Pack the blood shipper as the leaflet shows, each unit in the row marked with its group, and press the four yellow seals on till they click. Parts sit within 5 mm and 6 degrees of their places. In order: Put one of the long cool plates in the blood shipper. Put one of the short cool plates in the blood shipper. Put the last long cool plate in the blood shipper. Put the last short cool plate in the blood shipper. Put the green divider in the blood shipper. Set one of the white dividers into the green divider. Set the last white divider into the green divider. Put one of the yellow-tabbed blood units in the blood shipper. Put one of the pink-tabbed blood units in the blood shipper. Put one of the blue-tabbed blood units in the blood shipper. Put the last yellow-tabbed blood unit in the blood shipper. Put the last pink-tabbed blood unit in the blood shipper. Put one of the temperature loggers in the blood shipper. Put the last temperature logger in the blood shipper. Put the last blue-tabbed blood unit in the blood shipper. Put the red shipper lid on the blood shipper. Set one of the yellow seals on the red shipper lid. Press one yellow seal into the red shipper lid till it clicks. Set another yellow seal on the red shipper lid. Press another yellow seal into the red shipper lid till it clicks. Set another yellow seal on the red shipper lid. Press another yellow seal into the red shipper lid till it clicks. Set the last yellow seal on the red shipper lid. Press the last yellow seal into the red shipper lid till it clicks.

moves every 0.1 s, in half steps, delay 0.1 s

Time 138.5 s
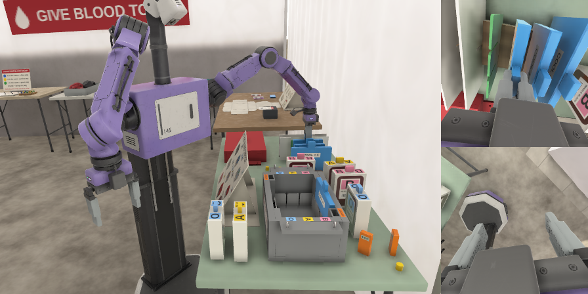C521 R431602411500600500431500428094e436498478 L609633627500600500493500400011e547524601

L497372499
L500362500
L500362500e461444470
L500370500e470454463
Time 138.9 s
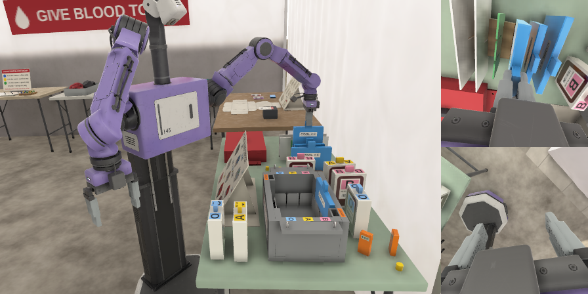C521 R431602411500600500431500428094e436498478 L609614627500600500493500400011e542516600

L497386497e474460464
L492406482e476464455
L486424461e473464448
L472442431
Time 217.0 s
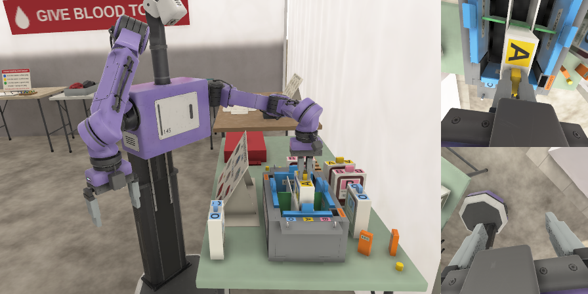C521 R431602410500600500431500428094e436498478 L564617476500600499600500492014e556573559

L498560501e491536499
L498566501e491536505
L498558501
L499544503
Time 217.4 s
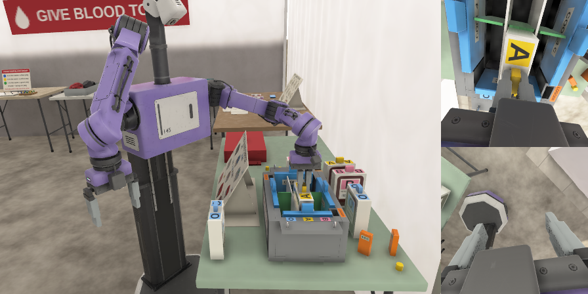C521 R431602410500600500431500428094e436498478 L564630476500600500600500492014e554581559

L499522503
hold
hold
hold
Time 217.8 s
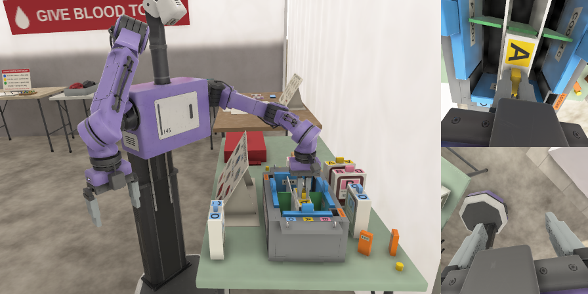C521 R431602410500600500431500428094e436498478 L564633476500600500600500492014e554582559

hold
L499502503500500500522
hold
hold
hold
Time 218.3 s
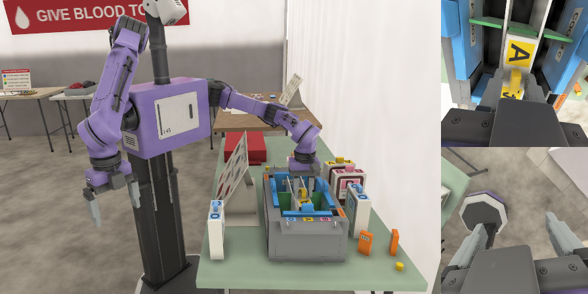C521 R430602411500600500431500428094e436498478 L564633476500600500600500492036e554582560

L502486499
L500462500
L502438506500496500500
L502428518500490500500e513468515
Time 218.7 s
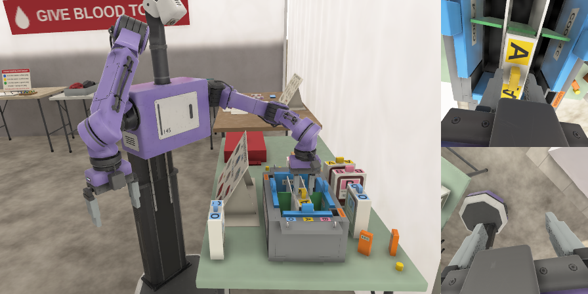C521 R431602410500600500431500428094e436498478 L564629476500600500600500492036e555581560

L507436542500478500500
L515450567500468500500
L521468586501458502500
L522482598501454502500e516482591
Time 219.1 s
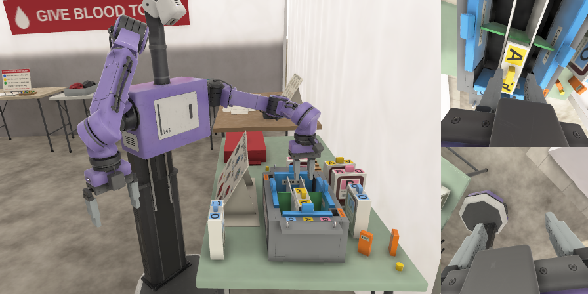C521 R430602410500600500431500428094e436498478 L566619484501600499600499506036e557576565

L522492602501452502500e510488598
L522498602500452500500e503492597
L522504602503452501500
L522508602503452501500
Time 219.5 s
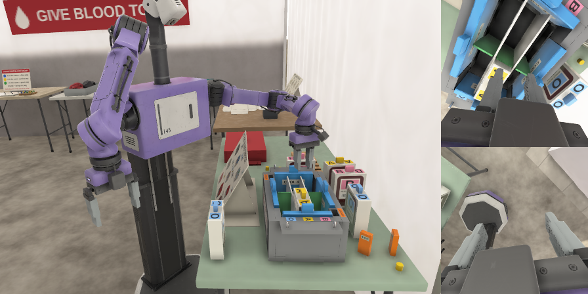C521 R431602411500600500431500428094e436498478 L570617501501600499594500533036e560573582

L522510604501452502500
L522508604500452500500
L522508602500452500500
L521508600503452501500
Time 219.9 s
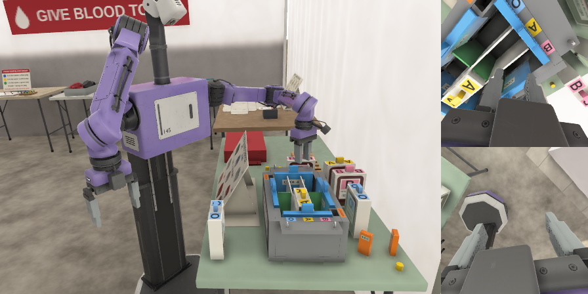C521 R431602411500600500431500428094e436498478 L573619518501600499581500559036e558570599

L521508600501452502500
L523508602501452502500
L523508602500454500500
L523508602502454499500
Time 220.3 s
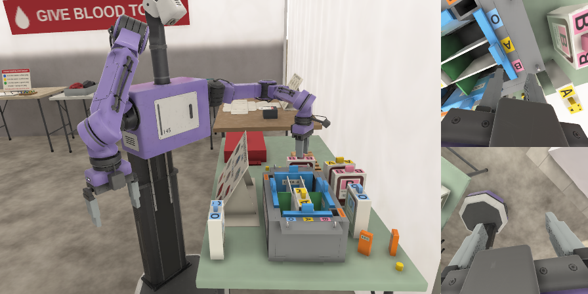C521 R431602411500600500431500428094e436498478 L578620538500600499558500581036e551565618

L521508600502454499500
L521510600501452502500
L521512600500452500500
L523516600500452500500
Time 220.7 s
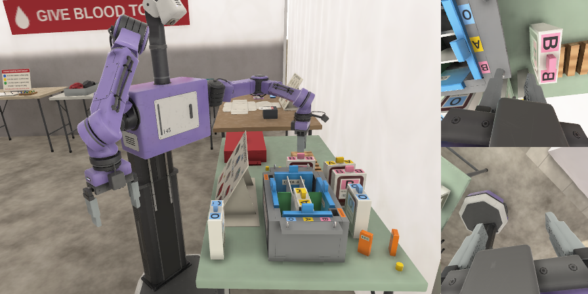C521 R431602411500600500431500428094e436498478 L581622553500600500536500593036e544562627

L519522588500458500500
L516530571500466500500e467480527
L510530545500478500500
L505520524
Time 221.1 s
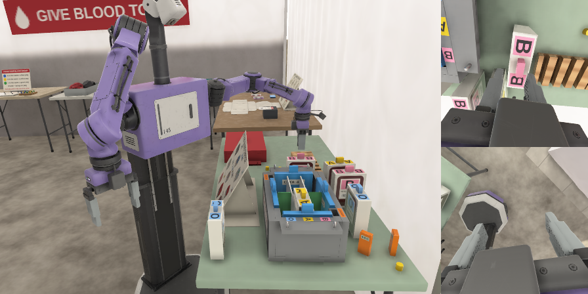C521 R431602411500600500431500428094e436498478 L585626568500600499513500599036e537559635

hold
hold
hold
L502524499503500501500
L504546499
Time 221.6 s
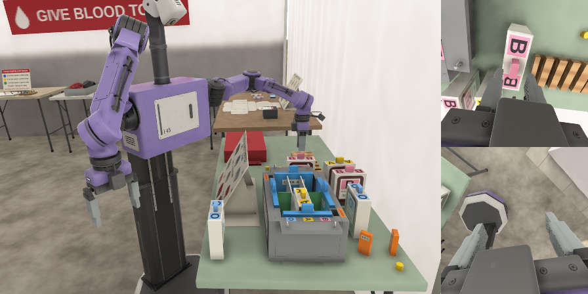C521 R431602411500600500431500428094e436497478 L585628570500600500510500600036e535557636

L501560497
L502552499
L499534498
L500516500
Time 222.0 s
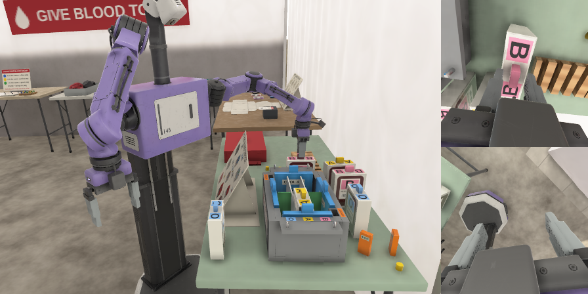C521 R431602411500600500431500428094e436497478 L586637570500600501510499600036e538559634

hold
L500502500
hold
L500500500500500500464
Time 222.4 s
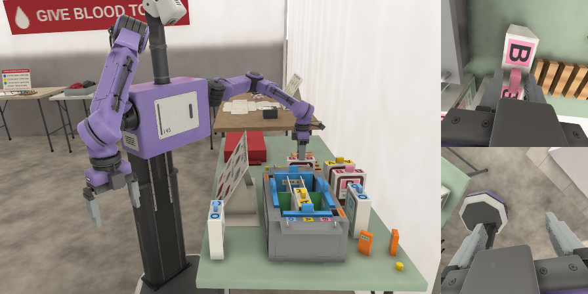C521 R431602411500600500431500428094e436497478 L586638569500600501510499600036e538559634

L500500500
hold
hold
hold
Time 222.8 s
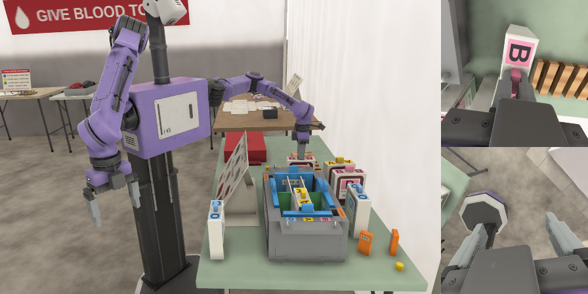C521 R431602411500600500431500428094e436497478 L586638569500600501510500600014e538559634

hold
L500488500
L500472500
L500444500
L497418499
L497388499
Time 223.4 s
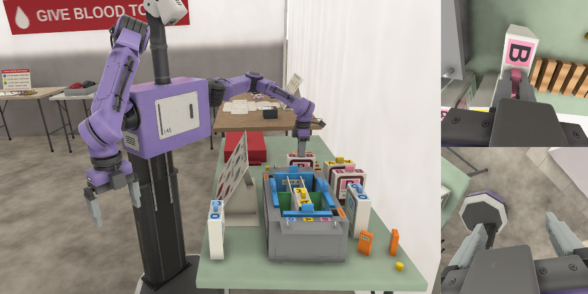C521 R431602411500600500431500428094e436497478 L586633570499600501510499600014e537559634

L497370499
L499362498
L501368496499502498500
L507384487499510496500
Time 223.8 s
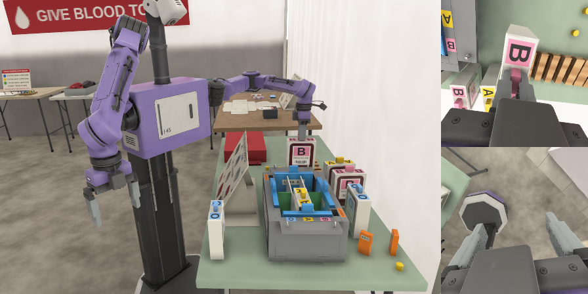C521 R431602411500600500431500428094e436497478 L585612570499600501510499600014e535557636

L512402477497522497500
L520422462497534499500
L526438450497542499500
L531454440499546498500
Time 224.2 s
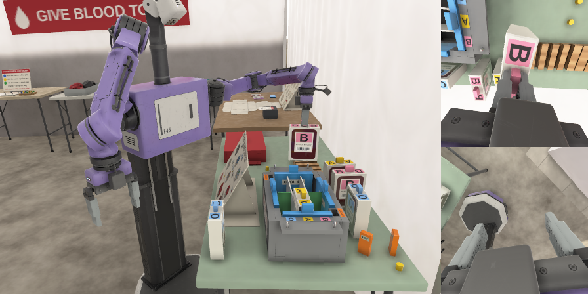C521 R431602411500600500431500428094e436497478 L588597566499600501523499597014e539558633

L532464434499546498500
L528470430500548500500
L523472428498548501500
L517472426500548500500
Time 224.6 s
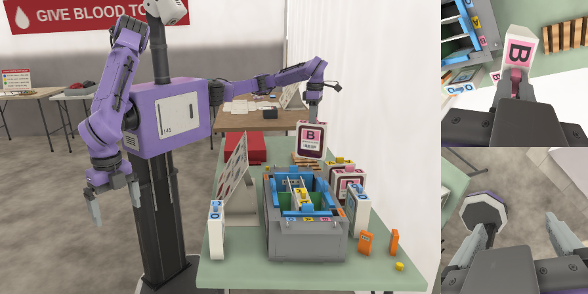C521 R431602411500600500431500428094e436497478 L593591554500600501550499587014e548560622

L510472424499546498500
L503470424499546498500
L497470423497546499500
L491470425498548501500e522486437
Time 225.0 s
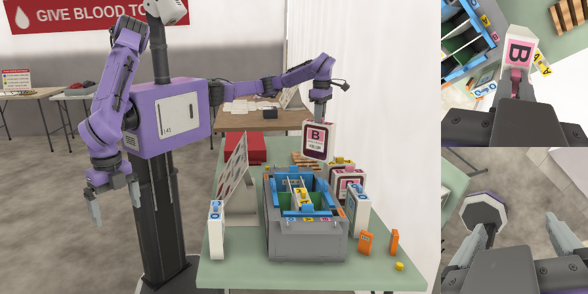C521 R431602411500600500431500428094e436497478 L595587541500600501572499570014e555561610

L485470425500548500500e519480440
L481470426500548500500e516474443
L475470428500546500500e512476446
L468470430500546500500e509470449
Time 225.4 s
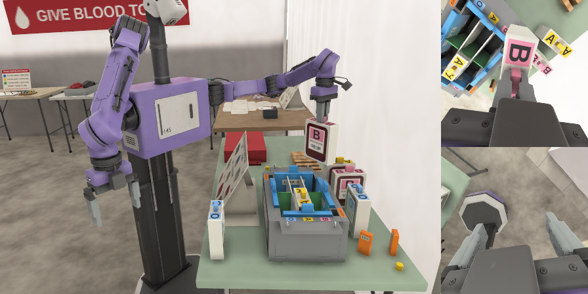C521 R431602411500600500431500428094e436498478 L593582527500600500590500543014e559557597

L462470432499546498500e507474454
L457474436499548498500e505478456
L451480438500548500500e503478461
L451496444500546500500
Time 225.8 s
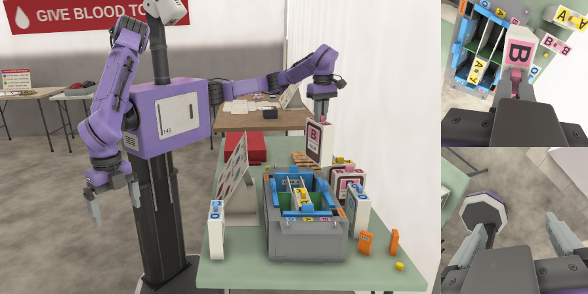C521 R431602410500600500431500428094e436497478 L586578515500600500599500516014e560553589

L457514449500544500500
L470538465500534500500
L481550481501522502500
L492538494
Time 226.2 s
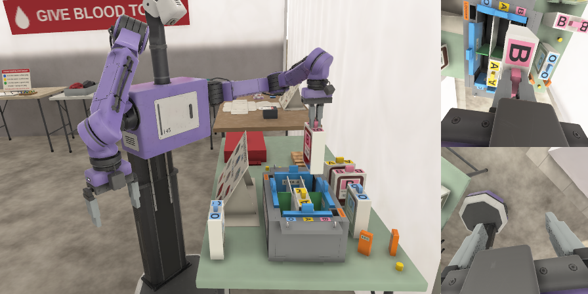C521 R431602410500600500431500428094e436497478 L580582508501600500600499495014e560554585

L498518501
hold
hold
hold
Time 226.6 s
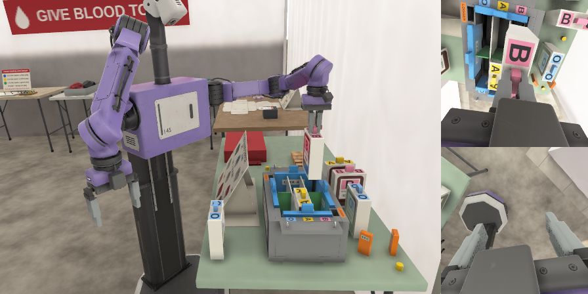C521 R431602411500600500431500428094e436497478 L580586508500600500600500493014e561557585

L498496501
L498500501
L498516501
L498532501
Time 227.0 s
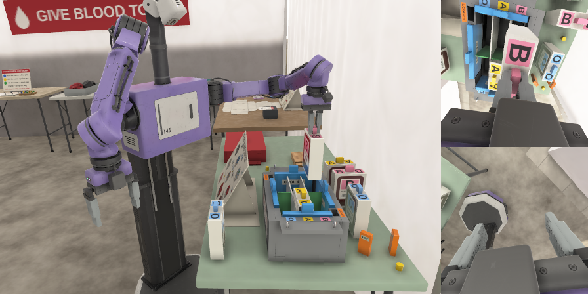C521 R431602411500600500431500428094e436497478 L580587508500600500600500493014e561558586

L498542501
L499542503
L499538503
L499536503
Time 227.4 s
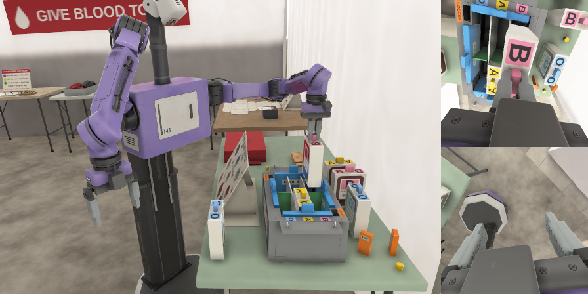C521 R431602410500600500431500428094e436497478 L580595508500600500600500493014e561561587

L496542501e499528503
L498554501
L498568501
L498578501
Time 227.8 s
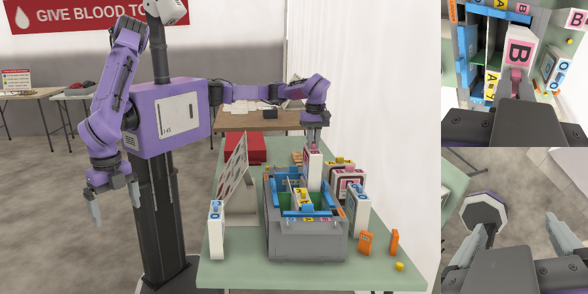C521 R431602410500600500431500428094e436497478 L580603508500600500600500493014e560565588

L498574501
L499568503
L499560503
L499558503e495528504
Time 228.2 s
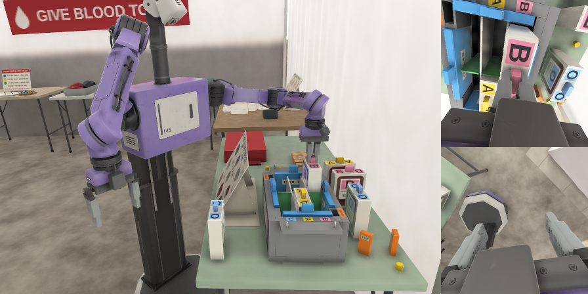C521 R431602411500600500431500428094e436497478 L580617508500600500600500493014e560571589

L498562501e494530502
L498566501e494532500
L498560501
L498544501
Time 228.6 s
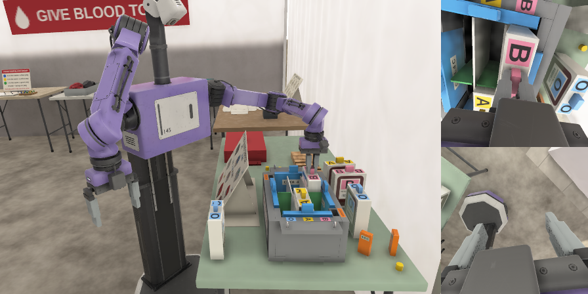C521 R431602411500600500431500428094e436497478 L580630508500600500600500493014e558577589

L498524501
hold
hold
hold
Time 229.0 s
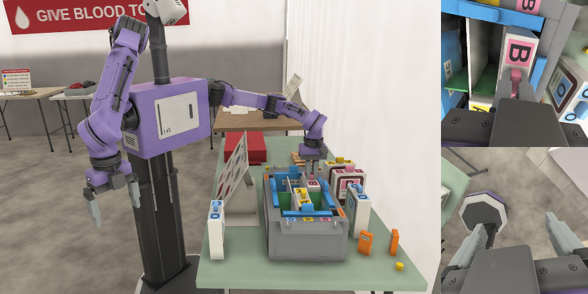C521 R431602411500600500431500428094e436497478 L580633508500600500600500493014e558578589

L499500503500500500500
hold
hold
L500502500500500500522
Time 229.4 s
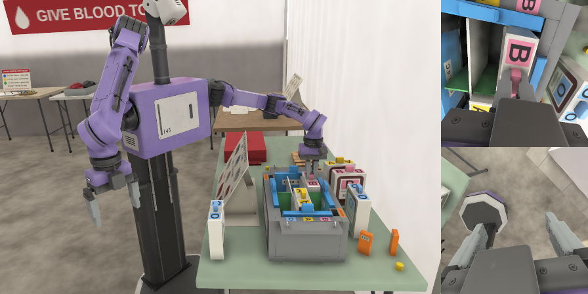C521 R431602410500600500431500428094e436497478 L580633508500600500600500493014e558578589

hold
L500502500
hold
L498496501
L498474501
